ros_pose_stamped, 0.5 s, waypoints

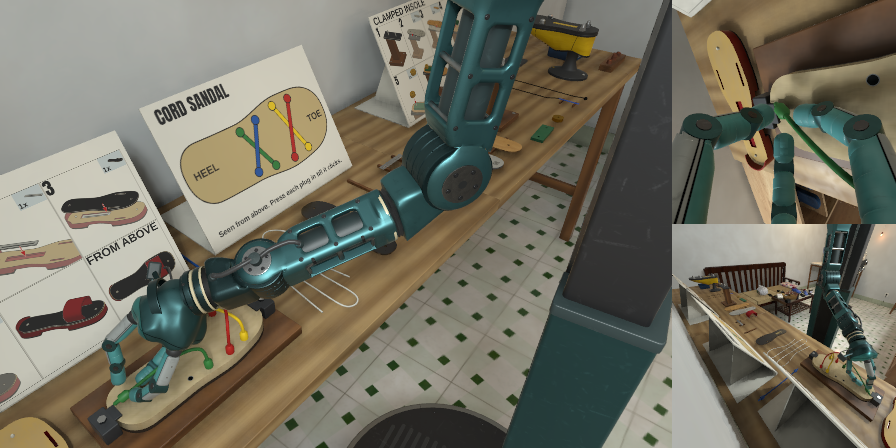R 386 353 72, 30 54 -79, -75 -38 -54, 20, tips 0 -19 153, 16 9 152, -16 9 152. Base. Camera -73 564 669, 42 -67 -62, -85 -52 -1
pose: {position: {x: 0.3863, y: 0.3533, z: 0.0721}, orientation: {x: -0.832, y: 0.450, z: -0.005, w: 0.325}}
gripper: {position: 0.0201}
thumb: {thumb_x: 0.0000, thumb_y: -0.0185, thumb_z: 0.1528}
index: {index_x: 0.0158, index_y: 0.0091, index_z: 0.1524}
middle: {middle_x: -0.0157, middle_y: 0.0091, middle_z: 0.1521}
base: {forward: 0.0000, left: 0.0000, turn_left: 0.000}

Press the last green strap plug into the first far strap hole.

pose: {position: {x: 0.3881, y: 0.3566, z: 0.0637}, orientation: {x: -0.831, y: 0.449, z: -0.005, w: 0.328}}
gripper: {position: 0.0068}
thumb: {thumb_x: 0.0000, thumb_y: -0.0104, thumb_z: 0.1521}
index: {index_x: 0.0098, index_y: 0.0055, index_z: 0.1525}
middle: {middle_x: -0.0097, middle_y: 0.0059, middle_z: 0.1522}
base: {forward: -0.0002, left: 0.0000, turn_left: 0.000}
